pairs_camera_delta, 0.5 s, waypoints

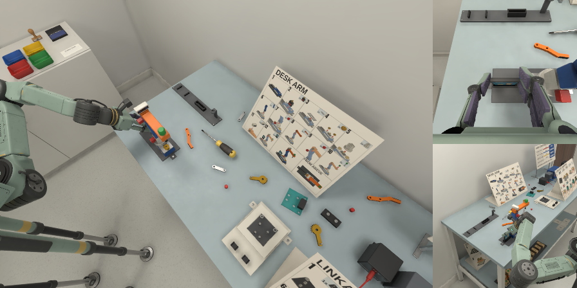R -307 -94 900, 50 4 86, 66 64 -41, 55. Base. Camera 795, -5 -50 -86

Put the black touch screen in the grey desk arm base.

position x=+0 y=+1 z=+1 rotation rx=+0.2 ry=+0.1 rz=-0.1 grip=+15 | base forward=+0 left=+0 turn_left=+0.0
